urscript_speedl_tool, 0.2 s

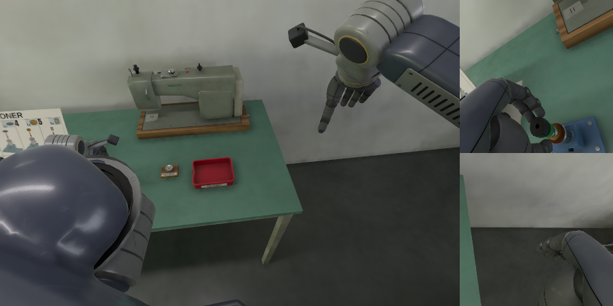R 226 307 382, 0 100 0, 58 0 82, 96, tips 15 -12 123, 21 106 124, 4 106 125, -13 107 122, -28 104 102. L -445 612 472, -1 100 -1, 41 -1 -91, 30, tips 16 -24 124, 24 -69 125, 6 -70 125, -10 -40 61, -22 -40 54. Camera 751, 0 76 65, 100 0 0

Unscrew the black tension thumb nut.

speedl(in_tool([0.001, 0.000, 0.000, 0.00, 0.00, 0.00]), a=5) # right
rq_move(0) # right
set_thumb([0.000, 0.000, 0.000]) # right
set_index([0.000, 0.000, 0.000]) # right
set_middle([0.000, 0.000, 0.000]) # right
set_ring([0.000, 0.000, 0.000]) # right
set_little([0.000, 0.000, 0.000]) # right
speedl(in_tool([-0.003, 0.000, 0.000, 0.00, 0.01, 1.55]), a=5) # left
rq_move(175) # left
set_thumb([0.000, 0.000, 0.000]) # left
set_index([0.000, 0.000, 0.000]) # left
set_middle([0.000, 0.000, 0.000]) # left
set_ring([0.000, 0.001, 0.006]) # left
set_little([0.002, 0.000, 0.017]) # left
